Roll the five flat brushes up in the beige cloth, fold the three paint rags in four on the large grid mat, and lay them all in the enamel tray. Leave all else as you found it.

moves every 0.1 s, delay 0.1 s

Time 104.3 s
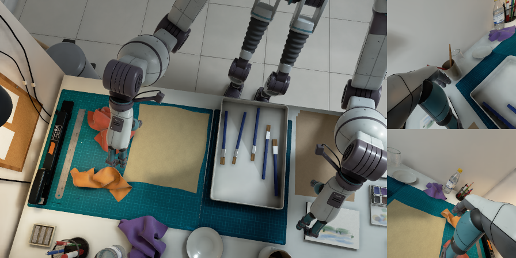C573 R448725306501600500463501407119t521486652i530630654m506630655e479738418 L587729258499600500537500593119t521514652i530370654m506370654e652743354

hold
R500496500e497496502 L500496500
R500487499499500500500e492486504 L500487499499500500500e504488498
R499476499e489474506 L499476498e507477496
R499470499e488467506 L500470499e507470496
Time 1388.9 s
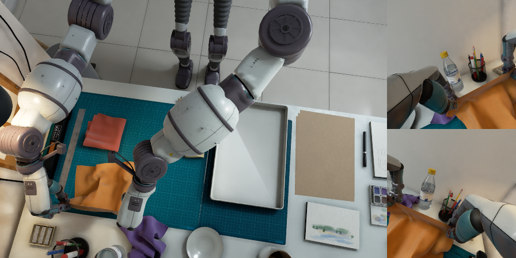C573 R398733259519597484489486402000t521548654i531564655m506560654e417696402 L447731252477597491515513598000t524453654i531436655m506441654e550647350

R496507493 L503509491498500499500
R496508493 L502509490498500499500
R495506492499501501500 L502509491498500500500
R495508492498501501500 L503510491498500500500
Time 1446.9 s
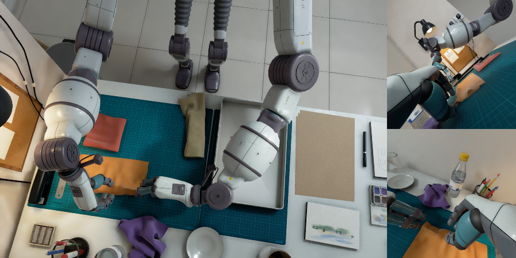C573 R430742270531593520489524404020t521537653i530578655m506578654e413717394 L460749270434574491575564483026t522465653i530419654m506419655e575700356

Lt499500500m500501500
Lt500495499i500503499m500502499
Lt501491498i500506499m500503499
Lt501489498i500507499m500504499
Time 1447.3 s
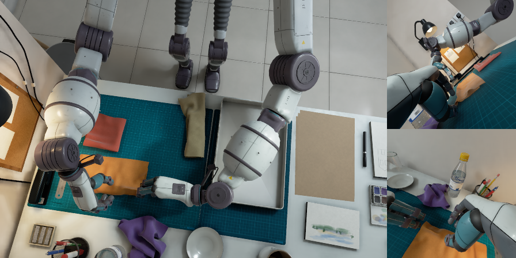C573 R429741270530593520489524404030t521533653i530583654m506583654e413717394 L460750270434575490575564484023t521463653i530420654m506420654e576700356

L498500501t500504501i500497501m500499501
L495498505500501499500t499506502i500496501
L492496509
L490494511501501498500m500499500
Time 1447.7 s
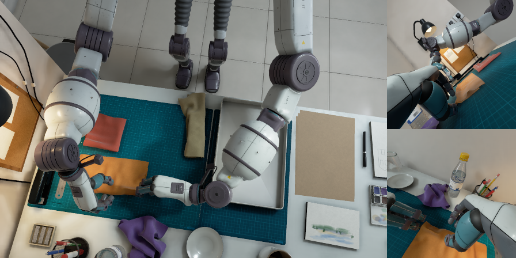C573 R429742270530593520489524404030t521533653i530583654m506583654e413717394 L458749271435575491575564483022t521463653i530420654m506420655e576700356

L491495511
L490494510501501498500
L490496510
L488499510
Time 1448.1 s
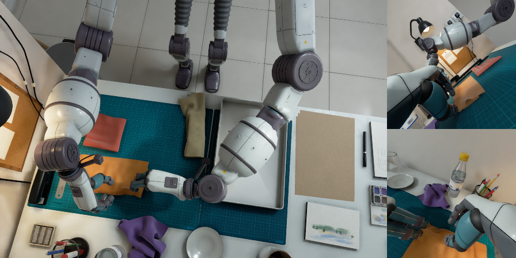C573 R429741270530593520489524404030t521533653i530583654m506583654e413717394 L455747275436577492577562483024t521464653i530420654m506420655e578699356

L488504508
L487505507
L489505506
L494506504
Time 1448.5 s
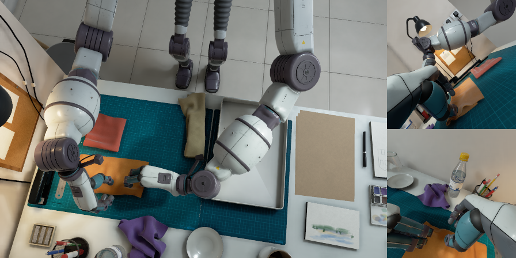C573 R429742270530593520489524404030t521533653i530583654m506583654e413717394 L449748279437577492577562483024t521464653i530420654m506420655e577700356

L498506502
L500506500
L500505499
L499504498
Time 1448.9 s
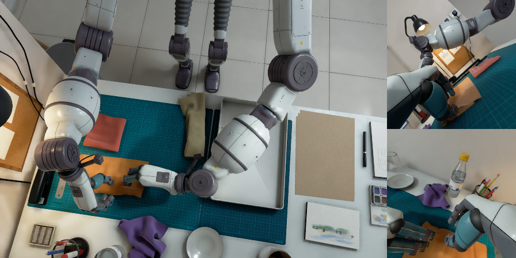C573 R429741270530593520489524404030t521533653i530583654m506583654e413717394 L448750280436577492577562483023t521464653i530420654m506420655e575701357

L499502497
L499502496t500503500
L499502495
L499501495
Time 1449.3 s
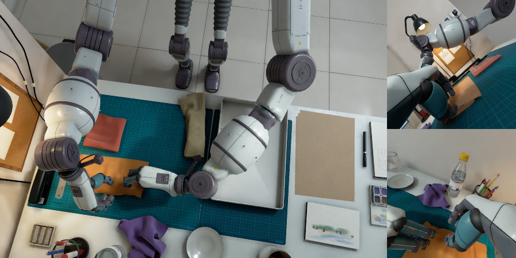C573 R429741271530593520489524404030t521533653i530583654m506583654e413717394 L448751279436577492577562483021t522462653i530420654m506420655e574701357

L499501495t499505501
L500501495
L500501495t498505501
L499502495t498505501
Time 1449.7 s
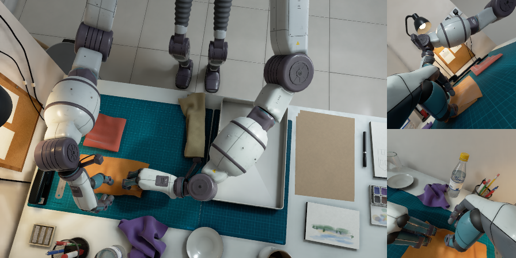C573 R429741270530593520489524404030t521533653i530583654m506583654e413717394 L448751277436577493577562483022t522463653i530420654m506420655e572700356

L499501496t498505501
L501498498t498506501
L503495499
L504493500
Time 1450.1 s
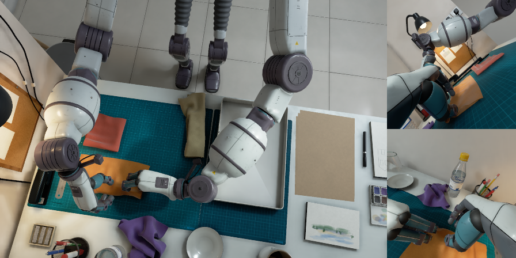C573 R429742270530593520489524404030t521533653i530583654m506583654e413717394 L448750275437577492577562483025t521465653i530420654m506420655e571700355

L504493500
L508495499500500501500t500498500
L512498497500500502500t501497500
L515500496500499503500t501496500
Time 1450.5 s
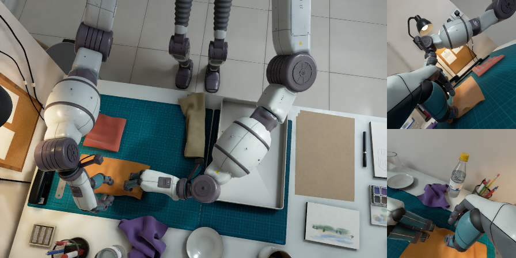C573 R429741270530593520489524404030t521533653i530583654m506583654e413717394 L451748275436576492576562483027t521467654i530420654m506420655e574699355

L513500495
L511502493
L508503491499500501500
L507505489499499500500
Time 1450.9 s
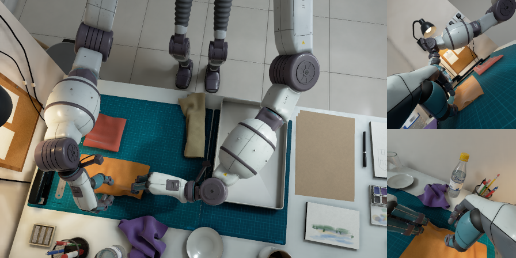C573 R430741270530593520489524404030t521533653i530583654m506583654e413717394 L456748272434575491575564484023t521464654i530420654m506420655e576700356

L505505491499499500500
L503502494
hold
hold
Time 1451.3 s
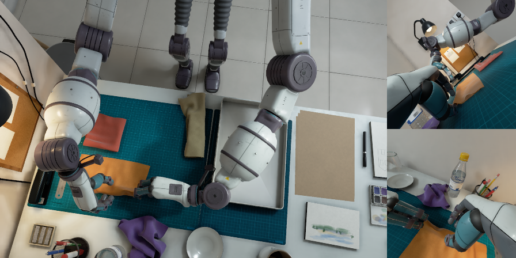C573 R429742270530593520489524404030t521533653i530583654m506583654e413717394 L458749269434574490575564483023t521464654i530420654m506420655e574700356

hold
R500505501494500501500 L499501498t500501500i500499500
R499509501489500503500 L498501497
R498513503486500503500 L497501497
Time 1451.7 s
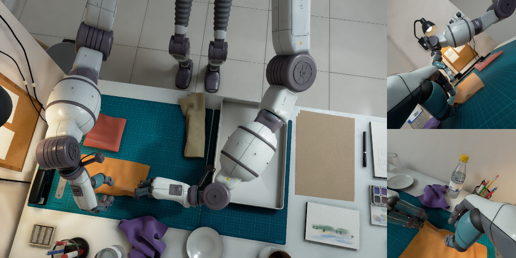C573 R429743270529595515489519402030t522533653i530583654m506583654e413718395 L457750269434574490575564483024t521464654i530420654m506420655e573700356

R498511502485500503500 L497500498i500499500m500499500
R499513503485500503500 L498501497
R499513502486500503500 L498501497
R499512502489500502500 L497501498
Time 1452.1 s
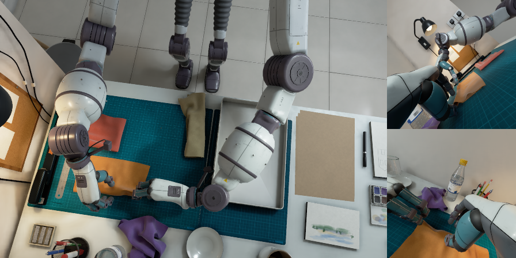C573 R428747270524597495488498401030t521533653i530584654m506584654e412727406 L456750268434574490575564483025t521465654i530419654m506419655e571699355

R499510501493500501500 L497501498
R500509501495500501500 L498501498
R500508501495500500500 L498501498
R501509502495500500500 L497501499
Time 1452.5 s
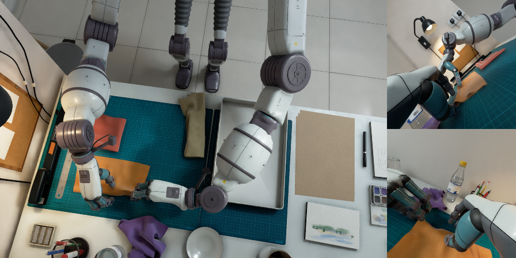C573 R428751270522596486489488401030t521533653i530584654m506584654e413732413 L455750267434574490575564483025t521465654i530419654m506419655e569699355

R500508501495500500500 L497501499
Lt500501500
hold
hold
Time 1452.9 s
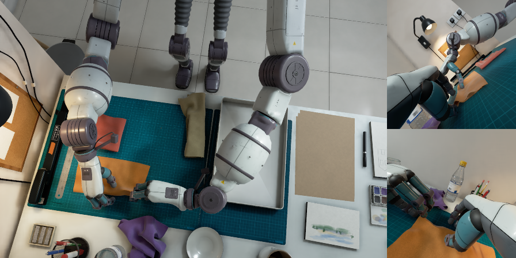C573 R428754270522595481489483402030t522533653i530584654m506584654e414735417 L455750267434574490575564483025t521464653i530419654m506419655e568699355

Lt500502500
Lt500502500
L498501501
L496501502500500501500
L495501502
L495501502t501500500i500501500m500501500
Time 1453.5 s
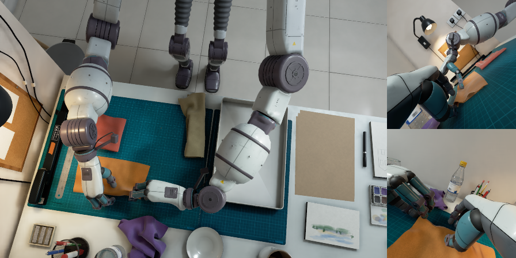C573 R428754270522596481489483402030t522533653i530584654m506584654e414735417 L454751267433574490574565483025t521465653i530419654m506419655e567699355

L495500502500500501500t501498500
L495500502t501494499i500503499m500502499
L495500501t500500501i500501500m500500499
L496500501t500501500m500500501
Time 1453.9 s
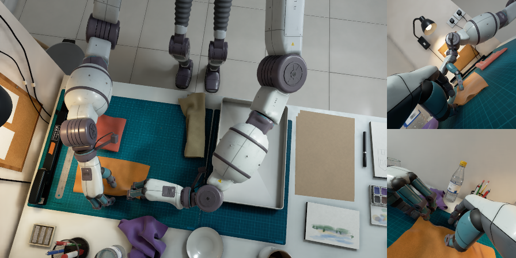C573 R428754270522596481489483402030t522533653i530584654m506584654e414735417 L452751268433573490574565483022t522463653i530420654m506420654e566700355

L496500501m500499501
L496500501t500501500
L495500501
L495500501m500501499
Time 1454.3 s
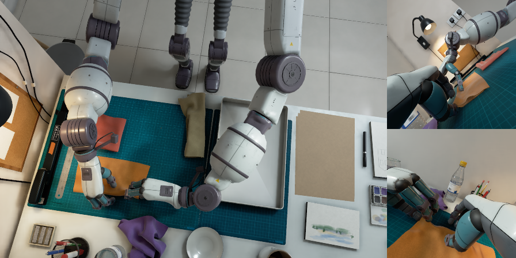C573 R428754270522596481489483402030t522533653i530584654m506584654e414735417 L450751268433573490574565483023t521464653i530420654m506420655e565700355

L495500501m500501500
L496500501
L495500501
L495500501
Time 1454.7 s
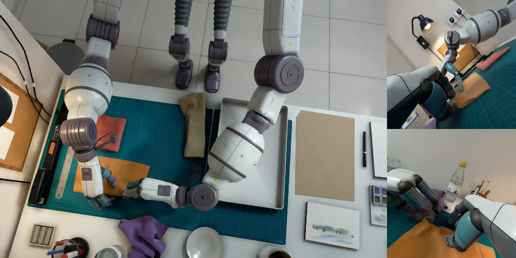C573 R428754270522596481489483402030t522533653i530584654m506584654e414735417 L448751269433573490574565483023t521464653i530420654m506420655e564700355

L495501501t500499500
L496501500
L497500500
hold
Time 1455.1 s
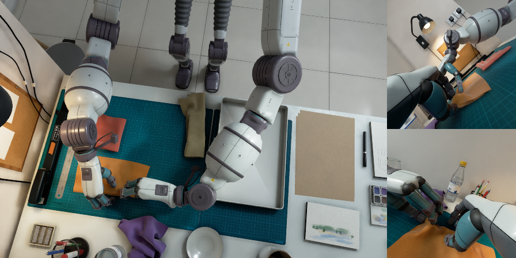C573 R428754270522596481489483402030t522533653i530584654m506584654e414735417 L446751269433573490574565483022t521463653i530420654m506421655e563700355

hold
hold
L500498501501500501500
L500495501
L500494501500500502500
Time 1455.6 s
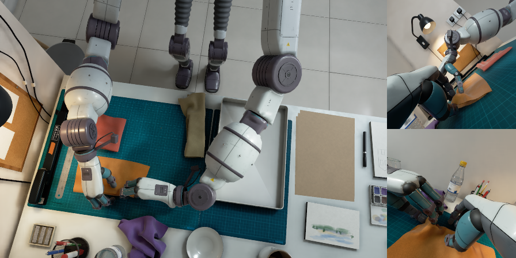C573 R428754270522596481489483402030t522533653i530584654m506584654e414735417 L446750269432573490574566484022t521463653i530420654m506421655e562700355

L500494501500500502500
L500495501
L499494501500500501500
L499494501500500502500
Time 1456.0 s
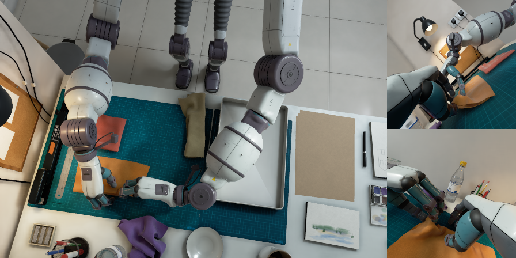C573 R428754270522595481489483402030t522533653i530584654m506584654e414735417 L446747269431572491572567484022t521463653i530420654m506421655e564700355

L499495502501500502500
L499495501501500502500
L499494501
L499494501500500502500
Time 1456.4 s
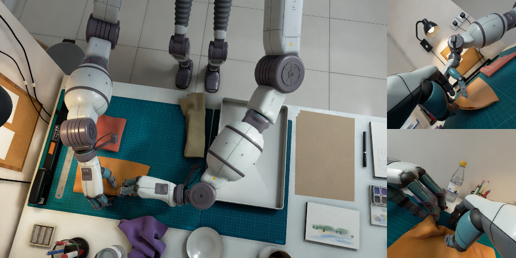C573 R428754270522595481489483402030t522533653i530584654m506584654e414735417 L445745270429570491570569485022t521463653i530420654m506421655e565700355

L499494501
hold
L500498501
hold
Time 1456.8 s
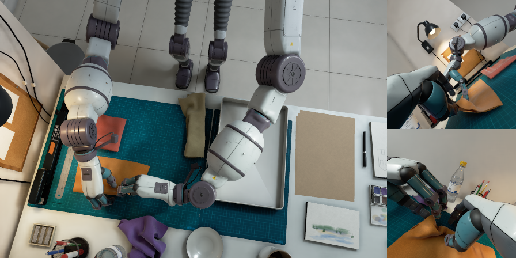C573 R428754270522595481489483402030t522533653i530584654m506584654e414735417 L445743271428569491569570484022t521463653i530420654m506421655e566700356

hold
L502503499
L504505498500500499500
L505507497500500498500
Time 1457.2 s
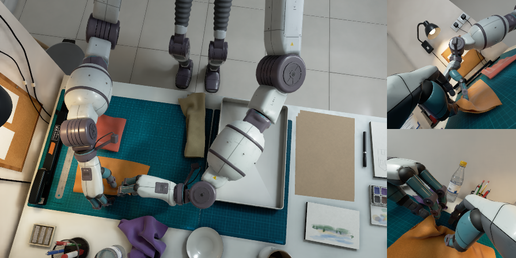C573 R428754270522595481489483402030t522533653i530584654m506584654e414735417 L446744270428569491569570485022t521463653i530420654m506421655e566701356

L505506497499500497500
L504506498499500497500
L505505498500500497500
L505505498
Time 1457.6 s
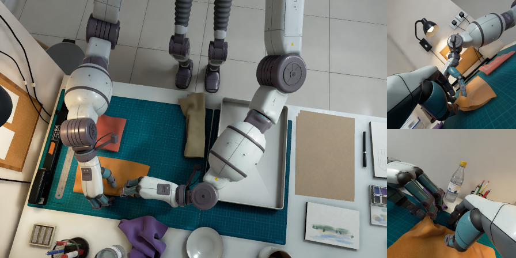C573 R428754270522596481489483402030t522533653i530584654m506584654e414735417 L448746269431572490572568484022t521463653i530420654m506421655e566700355

L506505498500500498500
L506505498500501498500
L507504498500501498500
L506504498
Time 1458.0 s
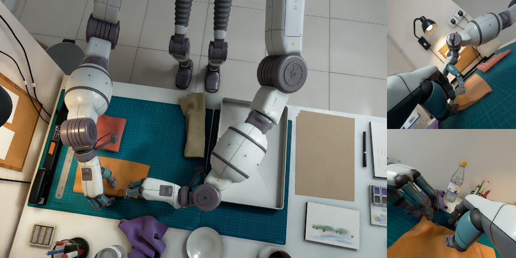C573 R428754270522596481489483402030t522533653i530584654m506584654e414735417 L450748269433573491574566484022t521463653i530420654m506421655e566699355

L506504498500500498500
L507502499
L509499499
L510499500
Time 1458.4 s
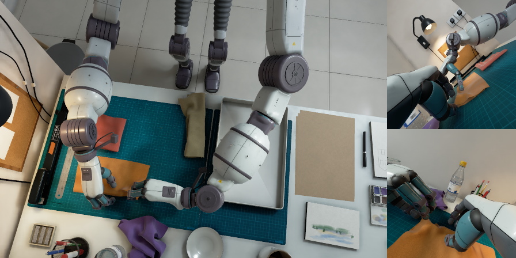C573 R428754270522595481489483402030t522533653i530584654m506584654e414735417 L452750268434575491575564483022t521463653i530420654m506421655e567698354

L509498500
L506499500
hold
hold
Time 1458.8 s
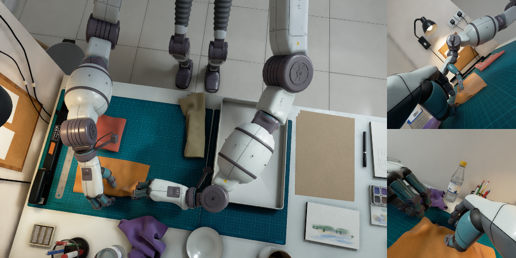C573 R428754270522595481489483402030t522533653i530584654m506584654e414735417 L456749268434575491575564484022t521463653i530420654m506421655e570698355

L499498509t500501500
L499496518500499499500m500499500
R501500501 L500495524500499498500
L501494525501499498500t500501500
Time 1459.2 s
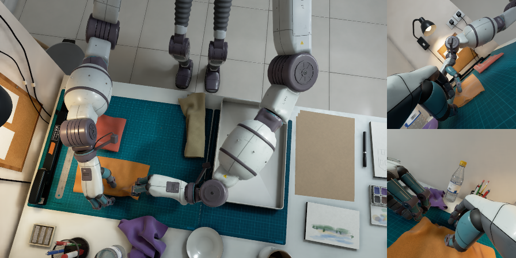C573 R428754270523595481489483402030t522533653i530584654m506584654e414735417 L456749271435575491576563484022t521463653i530420654m506420655e575699356

L500495524
L498496523501500499500
L496499519
L494501515500500500500
